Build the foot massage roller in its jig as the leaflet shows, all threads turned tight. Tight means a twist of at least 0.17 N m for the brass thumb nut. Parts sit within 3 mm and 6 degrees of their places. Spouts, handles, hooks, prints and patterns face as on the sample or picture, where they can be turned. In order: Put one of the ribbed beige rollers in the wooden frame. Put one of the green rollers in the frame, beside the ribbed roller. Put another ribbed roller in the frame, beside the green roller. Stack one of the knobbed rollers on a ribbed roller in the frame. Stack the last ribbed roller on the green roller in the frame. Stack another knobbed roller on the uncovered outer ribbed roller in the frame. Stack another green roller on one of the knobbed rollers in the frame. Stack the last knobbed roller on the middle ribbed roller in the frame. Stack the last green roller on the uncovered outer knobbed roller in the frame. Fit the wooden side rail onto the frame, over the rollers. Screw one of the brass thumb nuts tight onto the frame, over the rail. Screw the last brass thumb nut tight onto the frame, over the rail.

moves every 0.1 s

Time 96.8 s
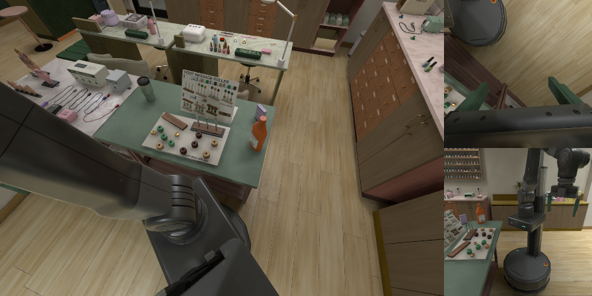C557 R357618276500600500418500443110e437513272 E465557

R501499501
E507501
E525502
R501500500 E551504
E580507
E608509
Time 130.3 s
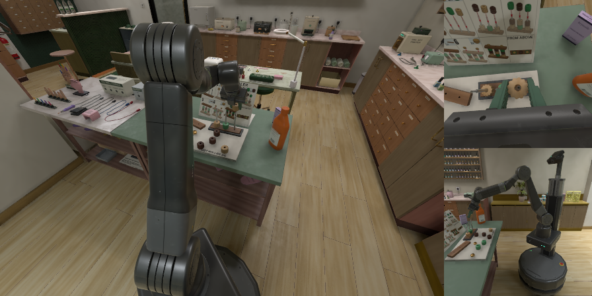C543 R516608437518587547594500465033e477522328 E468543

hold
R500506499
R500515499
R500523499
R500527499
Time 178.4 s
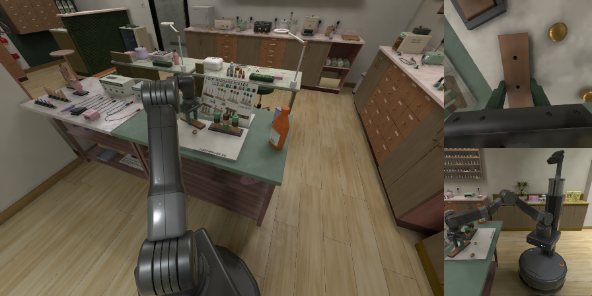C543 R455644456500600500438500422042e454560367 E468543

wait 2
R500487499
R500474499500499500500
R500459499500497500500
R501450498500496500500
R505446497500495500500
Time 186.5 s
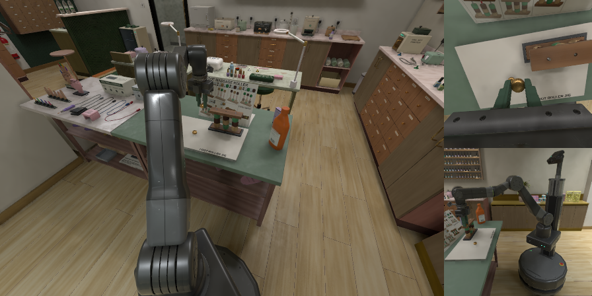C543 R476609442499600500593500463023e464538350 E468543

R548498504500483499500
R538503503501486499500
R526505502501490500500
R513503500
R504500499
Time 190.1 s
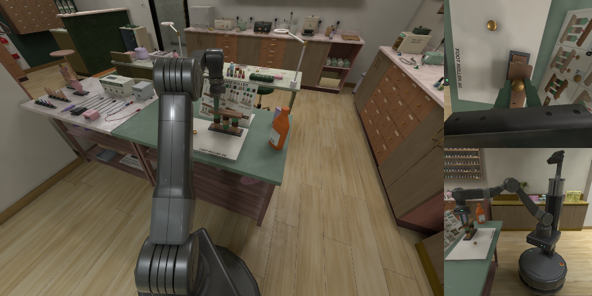C543 R491613444500600500518500598023e472542354 E468543

R500500499500552500500
R500500499500553500500
R500500499500553500500
R500499498500552500500
R500499498500549500500
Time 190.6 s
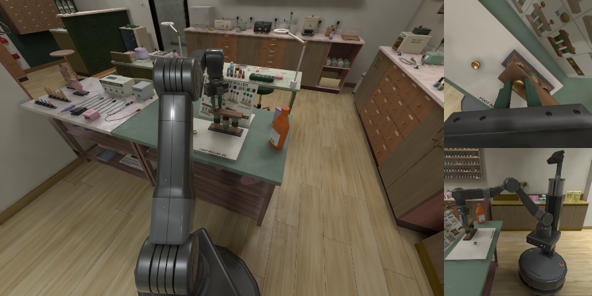C543 R491613444500600500592500539023e472541354 E468543

R500499498500531500500
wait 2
R500499499500500500500
hold
R499499498500500500510
R499499498500500500509
hold
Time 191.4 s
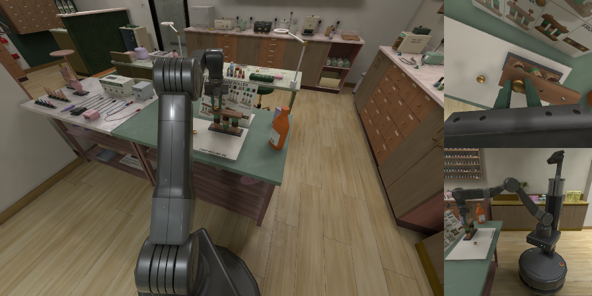C543 R491613444500600500599500512023e472541354 E468543

hold
hold
R500499499
R500499499500496500500
R500499499500478500500
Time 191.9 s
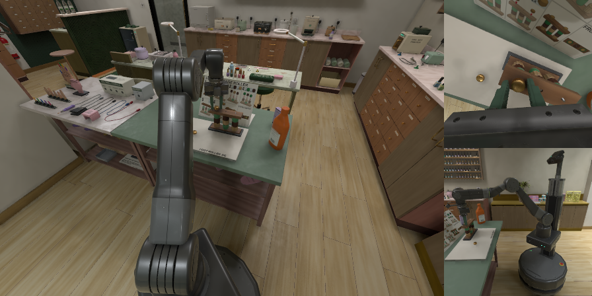C543 R491613443500600500598500519032e472541354 E468543

R500499499500458500500
R500499499500449500500
R500499499500448500500
R500499499501448500500
R499499499501447500500
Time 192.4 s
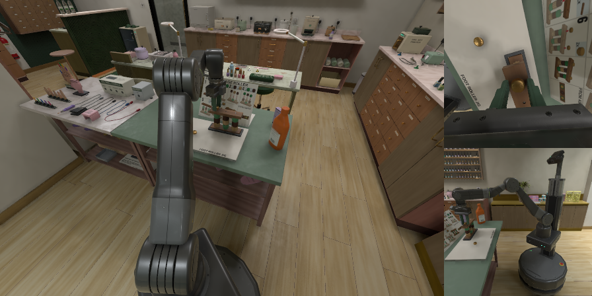C543 R491613443500600500542500591032e472541354 E468543

R499499499500447500500
R500499499500448500500
R500499499500448500500
R500499498500448500500
R500499499500447500500
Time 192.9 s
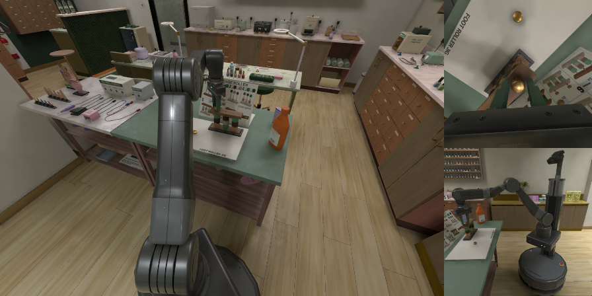C543 R491613443500600500455500589032e472541354 E468543

R500499499500447500500
R499499499500448500500
R499499499500448500500
R500499499500447500500
R500499498500447500500
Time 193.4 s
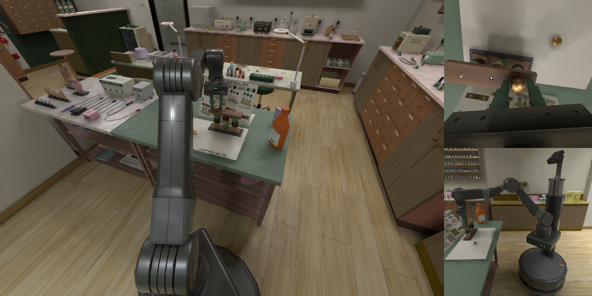C543 R491613444500600500401500511032e472542354 E468543

R500499498500448500500
R500498499501448500500
R500499499501448500500
R500499499500448500500
R499499499500447499500
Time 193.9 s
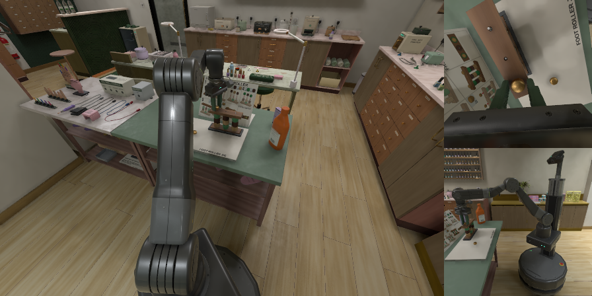C543 R492613444500600500444500417032e472542354 E468543

R499499499500447499500
R500498499500448500500
R500499499500448500500
R500499499500447500500
R499499499500447500500
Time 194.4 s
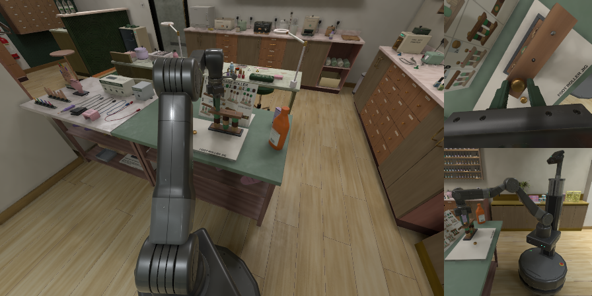C543 R491613444500600500540499408032e471542354 E468543

R500499499500448500500
R500499498500448500500
R500499498500448500500
R500499499500451501500
R500499499500469501500
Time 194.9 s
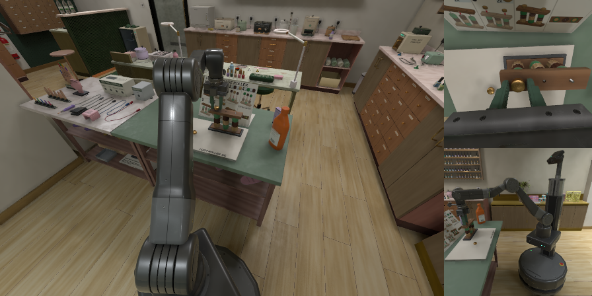C543 R492613444500600499597500476032e472542354 E468543

R500499499501489500500
hold
R499498499500500500486
hold
hold
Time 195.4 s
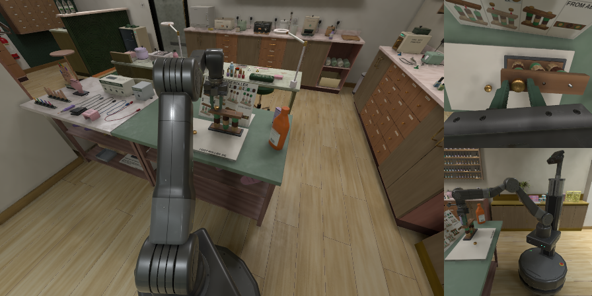C543 R491613444500600500598500481032e472542354 E468543

hold
hold
hold
R500499499500504500500
R500499499500523500495
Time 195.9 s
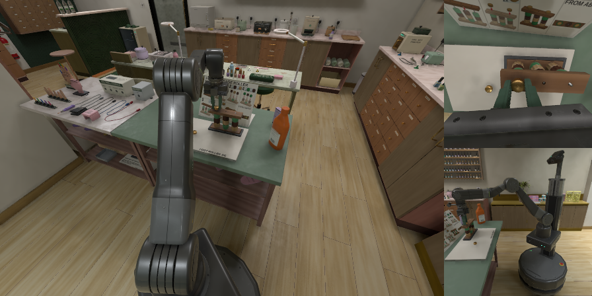C543 R491613444500600500597500474023e472542354 E468543

R500499499500542500500
R500499499500550500500
R500499499500552500500
R500499499500553500500
R500499499500553500500
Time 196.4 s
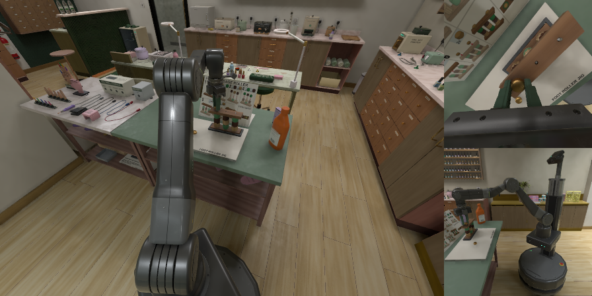C543 R491613444500600500534500406023e472542354 E468543

R500499499500552500500
R500499499500552499500
R500499499500553499500
R500499499500553500500
R500499499500552500500
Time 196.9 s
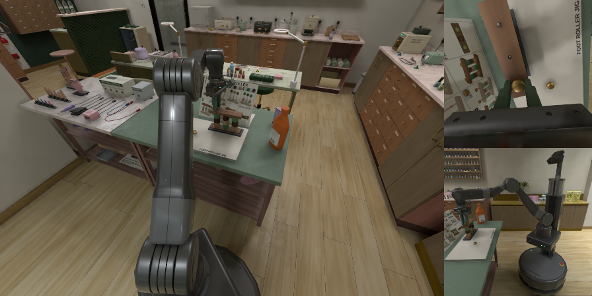C543 R491613444500600500440500420023e472542354 E468543

R500499499500552500500
R500499499500553500500
R500499499500553500500
R500499499500552500500
R500499499500552500500
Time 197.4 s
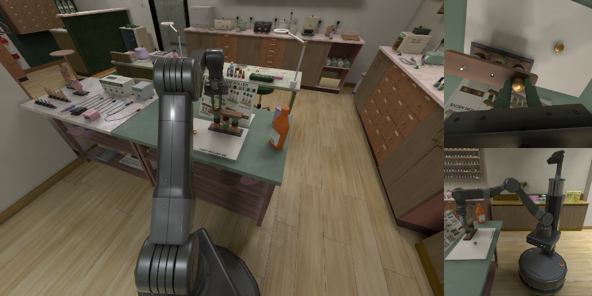C543 R491613444500600500400500506023e472542354 E468543

R500499499500553500500
R500499499500553500500
R500499498500552500500
R500499498500552500500
R500499499500553500500
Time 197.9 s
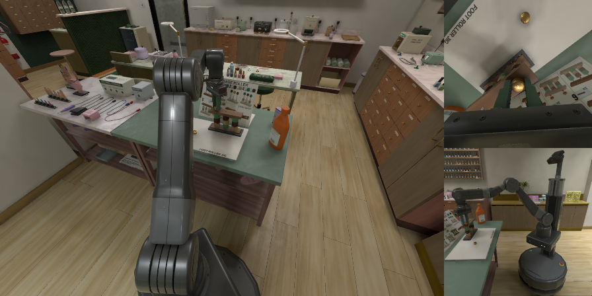C543 R491613444500600500451500587023e472541354 E468543

R500499499500553500500
R500499499500552499500
R500499499500552499500
R500499499500553500500
R500499499500553500500
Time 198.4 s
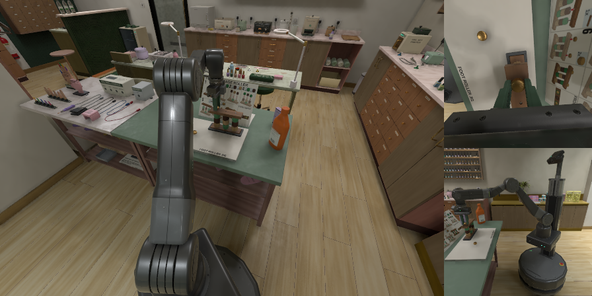C543 R491613444500600500546500589023e472542354 E468543

R500499499500552500500
R500499498500552500500
R500499498500553500500
R500499499500549500500
R500499499500530500500
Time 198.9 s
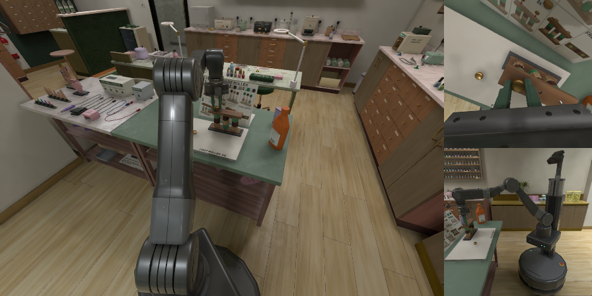C543 R491613444500600500599500516023e472542354 E468543

R500499499500511500500
hold
hold
R500499499500500500510
R500499499500500500509
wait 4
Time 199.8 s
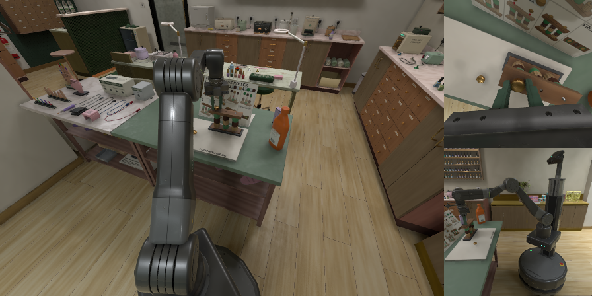C543 R492613444500600500599500512027e472542354 E468543

hold
R499499498
R499499498500496500500
R499499499500478500500
R500499499500458500500
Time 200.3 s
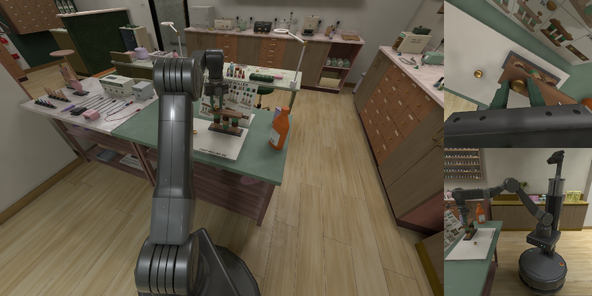C543 R491614444500600499594500534032e472542354 E468543

R500499499501449500500
R500499499501448500500
R500499499500448500500
R499499499500447500500
R499499499500447500500
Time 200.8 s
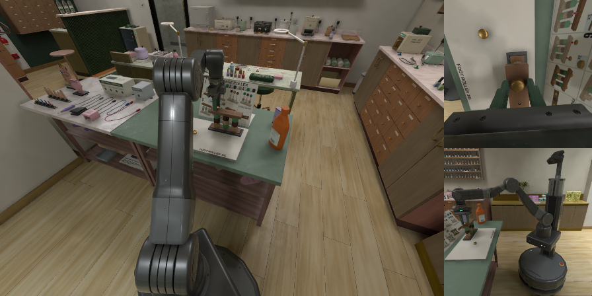C543 R491614444500600500523500597032e472542354 E468543

R500499498500448500500
R500499498500448500500
R500498499500447500500
R499499499500447500500
R500499499500448500500
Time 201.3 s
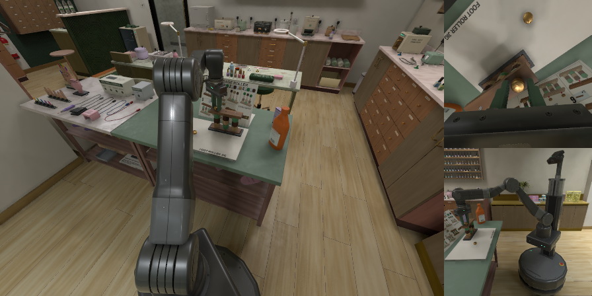C543 R491614444500600500438500579032e472542354 E468543

R500499499500448500500
R500499499500447500500
R499499499500447500500
R500499499500448500500
R500499499500448500500
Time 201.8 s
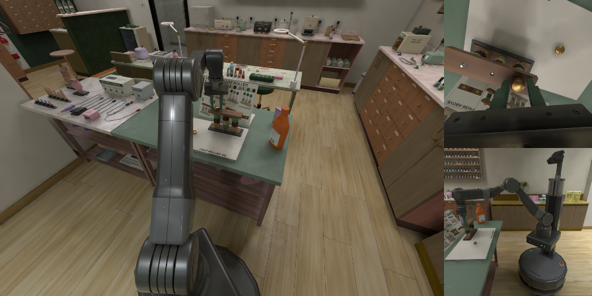C543 R491614444500600500402500482032e472542354 E468543

R500499498500447500500
R499499498501447500500
R499499499501448500500
R500499499500448500500
R500499499500447500500
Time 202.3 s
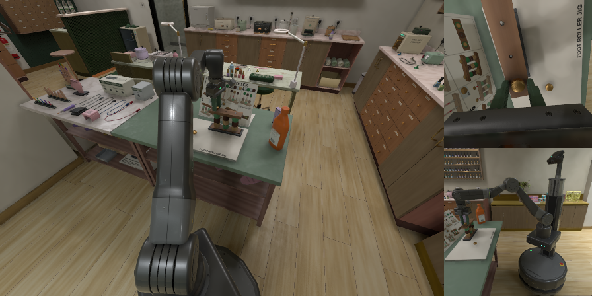C543 R491614444500600500462500408032e472541354 E468543

R500499499500447500500
R500498499500448500500
R500499499500448500500
R500499499501448500500
R500499499501447500500
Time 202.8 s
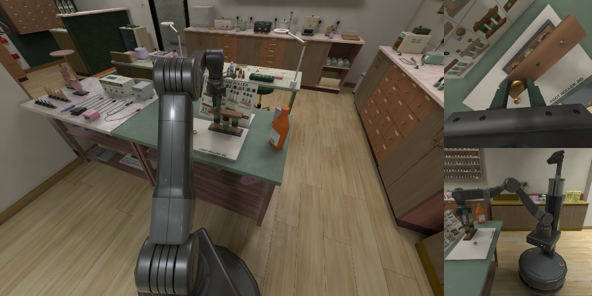C543 R491614444500600500557500418032e472542354 E468543

R499498498500447500500
R499499498500448500500
R500499499500451500500
R500499499500469500500
hold
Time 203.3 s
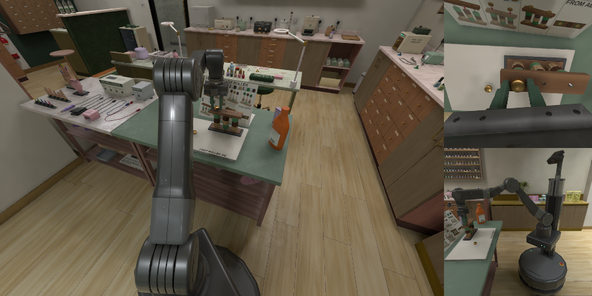C543 R491614443500600499598500480032e472542354 E468543

hold
R500499499501500500487
hold
hold
hold
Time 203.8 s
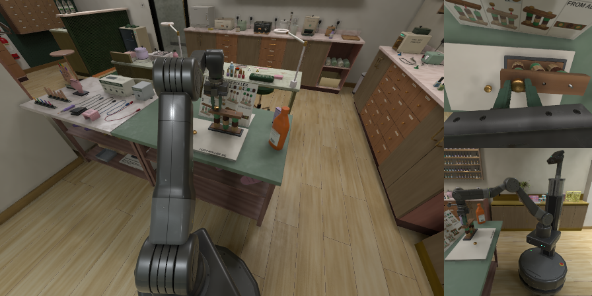C543 R491614444500600500598500481024e472541354 E468543

hold
hold
R500499499500504500494
R500499499500522500500
R500499499500542500500
R500499499500551500500
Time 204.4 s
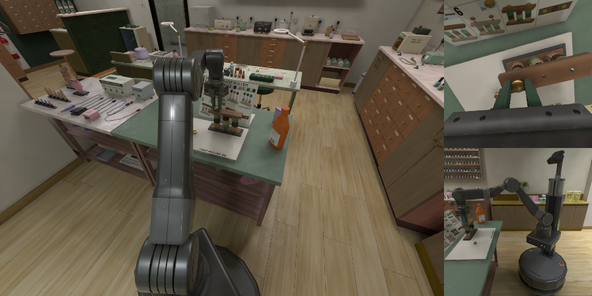C543 R491614444500600500581500442024e472541354 E468543

R500499499500552500500
R500499499500552500500
R500499499500553500500
R500499499500553500500
R500499499500552500500
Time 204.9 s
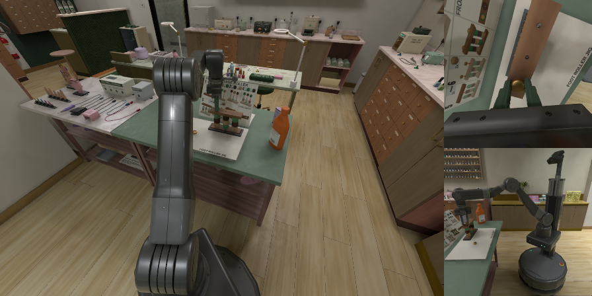C543 R491614444500600500496500400024e472541354 E468543

R500499499500552500500
R500499499500553500500
R500499499500553500500
R500499499500552500500
R500499499500552500500
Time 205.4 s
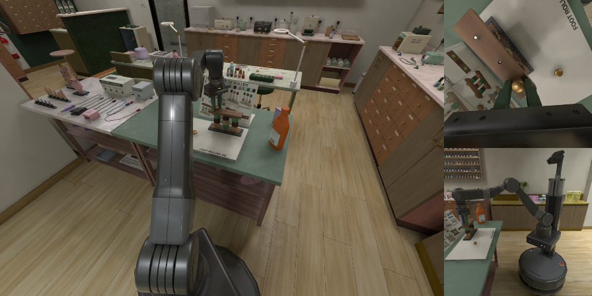C543 R491614444500600500414500449024e472542354 E468543

R500499498500553500500
R500499498500553500500
R500499499500552500500
R500499499500552500500
R500499499500553500500
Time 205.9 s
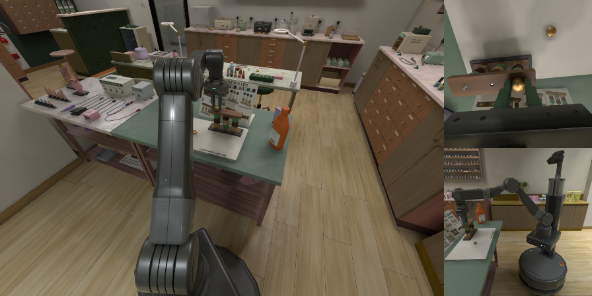C543 R491614444500600500410500544024e472542354 E468543

R500499499500553500500
R499499499501552500500
R499499499501552500500
R499499499500553500500
R500499499500553500500
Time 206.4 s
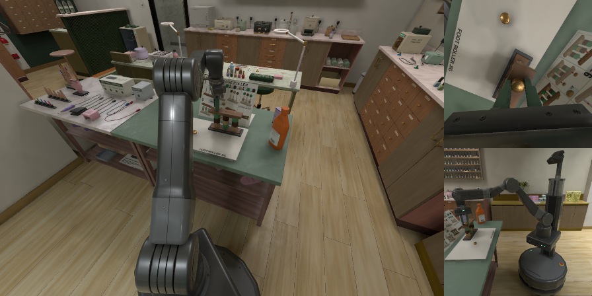C543 R491614444500600500488500599024e472542354 E468543

R500499499500552500500
R500499499500552500500
R499499499500553500500
R499499499500553500500
R499499499500552500500
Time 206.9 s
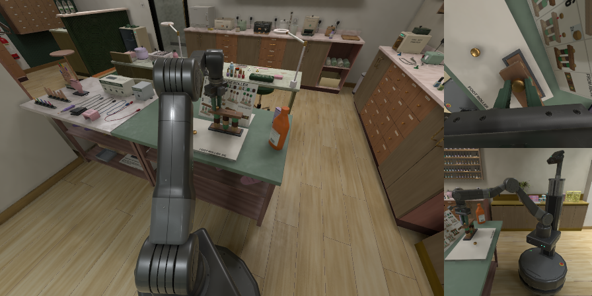C543 R491614444500600500570500571024e472542354 E468543

R500499499500552500500
R500499499500549500500
R500499499500531500500
hold
hold
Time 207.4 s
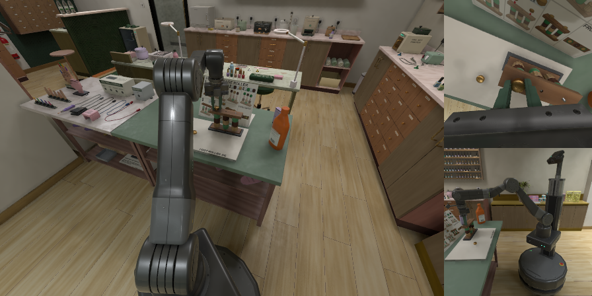C543 R491614444500600500599500513024e472542354 E468543

hold
R499499499500500500510
R499499499500500500509
hold
hold
R500498498501488500500
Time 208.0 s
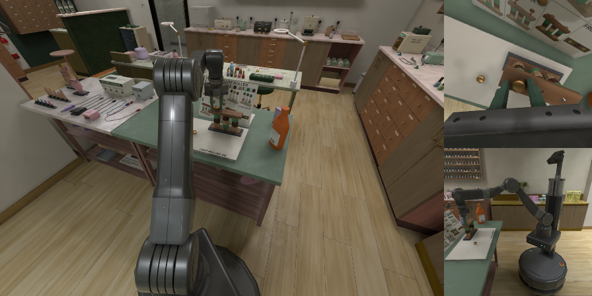C543 R491614444500600500599500515033e472542354 E468543

R500498498501467500500
R500499499500453500500
R500499499500449500500
R500499499500448500500
R500498498500447500500
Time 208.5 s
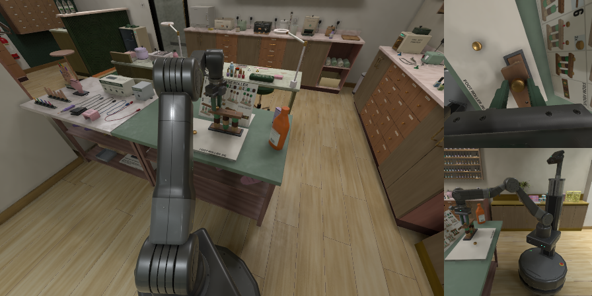C543 R491614444500600500550500586033e472541354 E468543

R500499499500447500500
R500499499500448500500
R500499499500448500500
R499499499500447500500
R499499499500447500500
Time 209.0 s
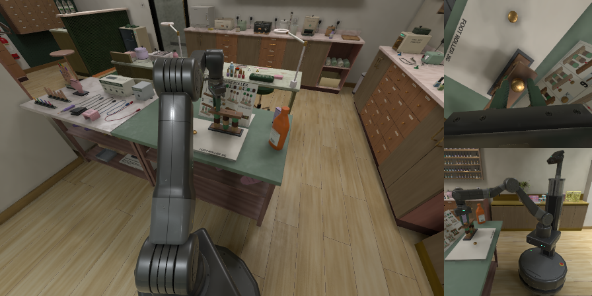C543 R491614444500600500464500593033e472542354 E468543

R500499499500448500500
R500499499500448500500
R500499498500448500500
R499499498500447500500
R500498499500447500500
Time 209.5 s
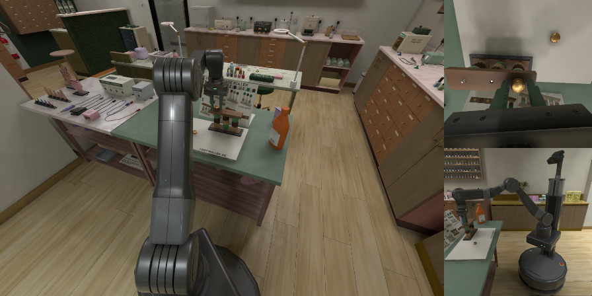C543 R491614443500600500401500511033e472542354 E468543

R500499499500448500500
R500499499500448500500
R499499499500448500500
R499499499500448500500
R500499499500447500500
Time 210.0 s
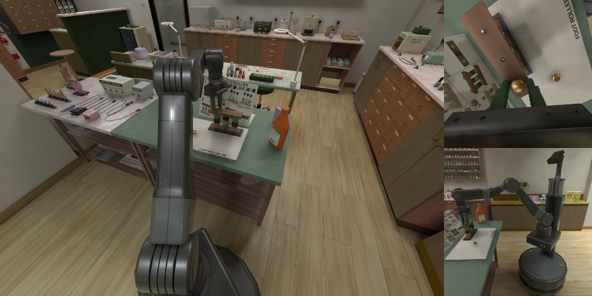C543 R491614444500600500429500430033e471542354 E468543

R500499499500447500500
R500499499501448500500
R500499499501448500500
R500498498500447500500
R500498498500447500500
